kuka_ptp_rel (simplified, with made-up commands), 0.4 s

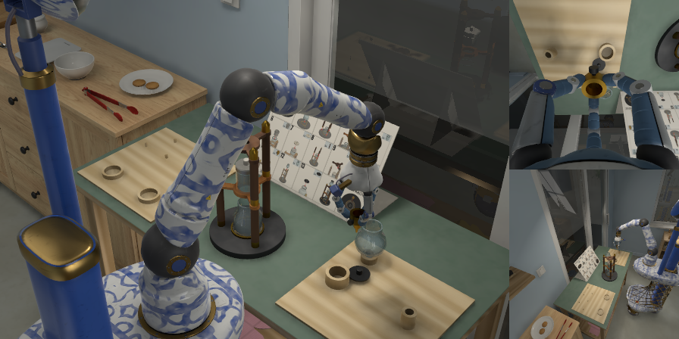R joints 23 24 9 100 -4 57 -72, 501 -124 254, 0 0 -100, 51 86 1, 31, tips 0 -23 146, 20 11 146, -21 11 146. Torso joints 578. Base. Camera -554 -838 1256, 58 58 -57, 70 -72 -1

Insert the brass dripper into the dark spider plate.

PTP_REL {A1 -8.38, A2 -5.27, A3 2.99, A4 -0.26, A5 0.12, A6 5.52, A7 11.17}
GRIP(15.5)
